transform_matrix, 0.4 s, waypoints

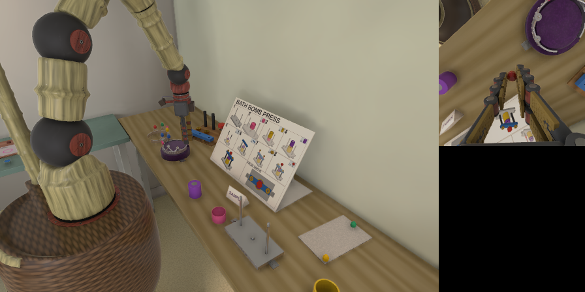R 509 175 142, 2 0 -100, 73 69 1, 16. Base. Camera -83 -667 687, 59 64 -50, 72 -69 -3
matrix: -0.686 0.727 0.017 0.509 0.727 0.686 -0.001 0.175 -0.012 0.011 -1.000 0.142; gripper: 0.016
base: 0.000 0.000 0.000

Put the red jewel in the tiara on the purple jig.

matrix: -0.641 0.767 0.017 0.514 0.768 0.641 0.009 0.256 -0.004 0.019 -1.000 0.128; gripper: 0.000
